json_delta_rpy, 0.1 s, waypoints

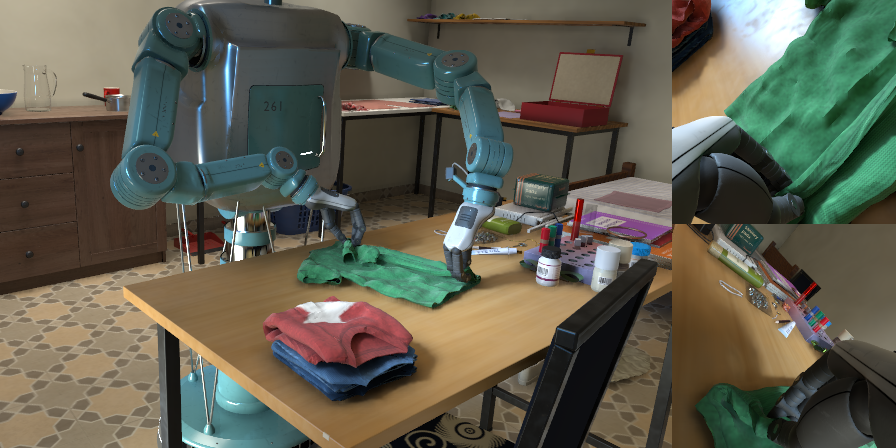R 310 39 27, 16 22 -96, 59 76 27, 0, tips 13 46 122, 19 56 125, 4 53 124. L 565 106 26, -7 37 -93, -18 91 37, 0, tips 16 -44 122, 18 -59 125, 4 -54 123. Base. Camera 1246 -840 440, -71 64 -28, 66 75 4

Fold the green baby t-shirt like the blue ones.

{"right": {"position": {"x": -2.6, "y": -4.8, "z": 1.0}, "rotation": {"roll": -0.8, "pitch": 0.8, "yaw": 1.0}, "grip": 0.04, "thumb": {"thumb_x": 1.4, "thumb_y": -10.1, "thumb_z": 2.3}, "index": {"index_x": 2.8, "index_y": 1.2, "index_z": 0.2}, "middle": {"middle_x": 0.1, "middle_y": 4.2, "middle_z": 1.3}}, "left": {"position": {"x": 0.5, "y": -4.9, "z": 1.3}, "rotation": {"roll": -2.0, "pitch": -0.5, "yaw": -0.1}, "thumb": {"thumb_x": -0.5, "thumb_y": 1.1, "thumb_z": 0.2}, "index": {"index_x": 3.0, "index_y": 5.2, "index_z": -1.6}, "middle": {"middle_x": 0.5, "middle_y": -3.0, "middle_z": 1.0}}, "base": {"forward": 0.1, "left": 0.0, "turn_left": 0.0}}
